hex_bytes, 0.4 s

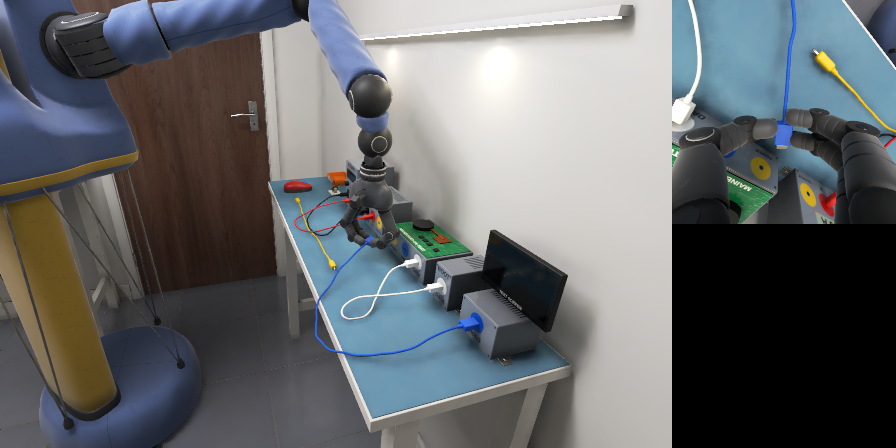R 83 440 836, -2 100 2, -79 -3 61, 10, tips 0 -19 158, 15 11 159, -15 18 159. Base. Camera 491, 0 42 91, 100 0 0

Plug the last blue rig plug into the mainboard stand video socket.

8025F78697D37D7D19FFF800800800800800800800800800800800800
